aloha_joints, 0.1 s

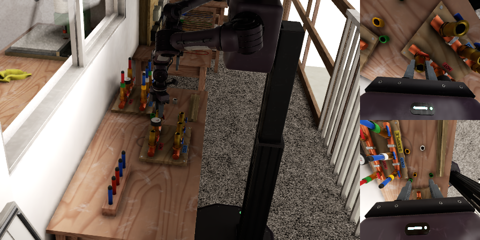R joints 78 73 -96 116 -76 -11 41, 380 -319 256, 0 0 -100, -100 -1 0, 46. L joints 76 -13 -124 65 -57 0 -152, 405 -91 114, 0 0 -100, -60 80 0, 26. Torso joints 933. Base. Camera 188 1592 1097, 6 -86 -51, -99 -10 6
[1.331, -0.223, -2.162, 1.130, -0.990, 0.002, -2.646, 0.23, 1.367, 1.273, -1.675, 2.017, -1.323, -0.184, 0.718, 0.42, 0.933, 0.000, 0.000, 0.000]

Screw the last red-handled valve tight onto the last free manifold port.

[1.377, -0.253, -2.234, 1.149, -0.936, 0.061, -2.889, 0.00, 1.367, 1.274, -1.675, 2.017, -1.323, -0.184, 0.718, 0.42, 0.933, 0.000, 0.000, 0.000]
